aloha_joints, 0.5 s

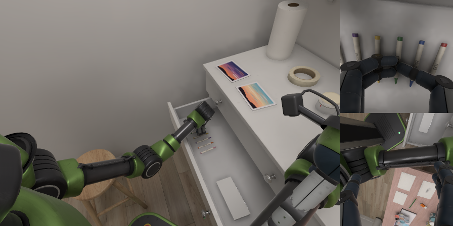R joints 23 79 119 -3 108 2, 256 -289 1066, -23 11 -97, 86 -44 -25, 126, tips 0 -75 146, 12 74 147, -12 74 147. L joints -20 38 60 145 84 63, 688 66 479, -7 0 -100, 70 71 -5, 0, tips 0 9 129, 12 -7 131, -12 -7 131. Torso joints 224. Camera 117 -207 1361, 53 42 -74, 48 -87 -15
[-0.343, 0.672, 1.039, 2.538, 1.462, 1.108, 0.00, 0.000, 0.009, 0.129, 0.012, -0.007, 0.131, -0.012, -0.007, 0.131, 0.405, 1.370, 2.078, -0.052, 1.888, 0.029, 1.00, 0.000, -0.075, 0.146, 0.012, 0.074, 0.147, -0.012, 0.074, 0.147, 0.224]

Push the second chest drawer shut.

[-0.343, 0.671, 1.040, 2.537, 1.461, 1.108, 0.11, 0.000, 0.015, 0.129, 0.012, -0.015, 0.131, -0.012, -0.015, 0.131, 0.405, 1.370, 2.078, -0.052, 1.888, 0.029, 1.00, 0.000, -0.075, 0.146, 0.012, 0.074, 0.147, -0.012, 0.074, 0.147, 0.224]
